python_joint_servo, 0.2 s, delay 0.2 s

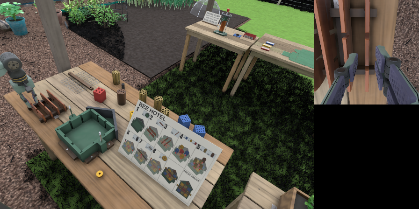R joints -54 103 76 104 74 100 85, 701 0 103, 0 0 -100, -67 74 0, 28. Torso joints 573. Base. Camera -100 -503 821, 71 -18 -68, -15 -98 10
arm.servo_j([-0.934, 1.791, 1.334, 1.807, 1.299, 1.744, 1.482])
arm.gripper.move(0.028)
torso.move(0.573)
base.move(0.000, 0.000, 0.000)

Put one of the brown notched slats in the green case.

arm.servo_j([-0.946, 1.741, 1.396, 1.858, 1.364, 1.689, 1.465])
